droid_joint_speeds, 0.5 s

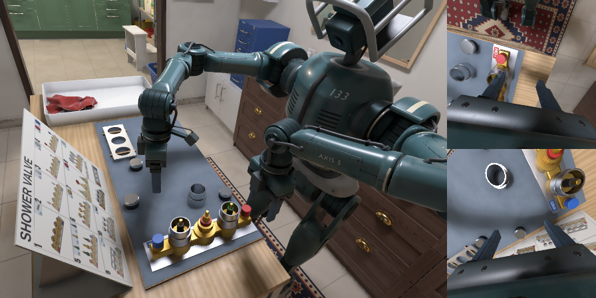R joints 94 20 -94 73 -86 88 -103, 546 -91 154, 0 0 -100, 42 91 0, 92. L joints 111 38 -109 121 102 -77 76, 363 122 160, -1 1 -100, 6 100 1, 64. Torso joints 423. Base. Camera 738 408 649, -50 -63 -59, -83 54 13

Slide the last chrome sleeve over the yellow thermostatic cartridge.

[-0.04, 0.53, -0.03, 0.16, -0.04, -0.05, 0.35, 0.17, -0.17, -0.75, 0.08, -0.66, 0.06, 0.04, 0.09, 0.42, 0.000, 0.000, 0.000, 0.000]
